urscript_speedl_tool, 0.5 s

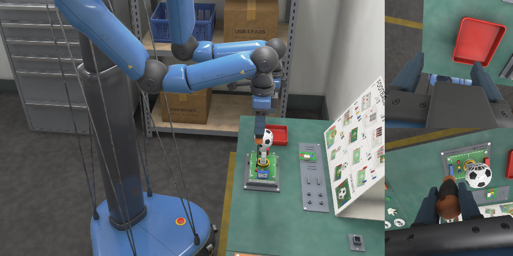R 178 797 1068, 0 100 0, 15 0 99, 33. L 268 931 1393, 0 100 0, -14 0 -99, 82. Base. Camera 1045, -2 60 80, 100 3 0

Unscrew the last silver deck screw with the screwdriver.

speedl(in_tool([0.028, 0.002, 0.009, 0.00, 0.00, 2.25]), a=5) # right
rq_move(255) # right
speedl(in_tool([0.000, 0.000, 0.000, 0.00, 0.00, 0.00]), a=5) # left
rq_move(31) # left
set_base([0.000, 0.000, 0.000])
